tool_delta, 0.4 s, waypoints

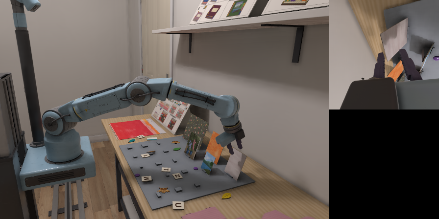R 301 405 866, 37 92 15, -85 40 -35, 32. Base. Camera 541, 0 28 96, 100 0 0

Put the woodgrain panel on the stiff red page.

R500501531493500500496
